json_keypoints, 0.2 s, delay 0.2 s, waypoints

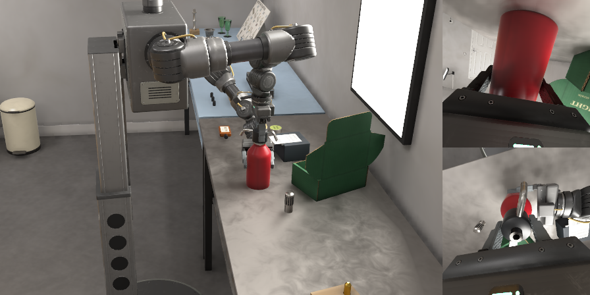R 407 -39 203, 0 0 -100, 8 100 0, 53. L 406 -46 87, -18 -95 -26, 98 -18 0, 87. Base. Camera -110 -1783 1026, 19 88 -43, 98 -21 1
{"right": {"points": [406.7, -39.1, 322.6, 404.3, -75.8, 202.7, 410.1, -2.6, 202.6]}, "left": {"points": [427.1, 68.1, 118.8, 458.2, -55.6, 87.6, 353.5, -36.0, 87.3]}, "base": [0.0, 0.0, 0.000]}

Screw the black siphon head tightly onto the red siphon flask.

{"right": {"points": [407.2, -39.0, 320.6, 384.5, -56.8, 200.7, 429.9, -21.6, 200.6]}, "left": {"points": [426.0, 69.2, 118.0, 450.1, -52.9, 86.8, 360.5, -36.6, 86.8]}}
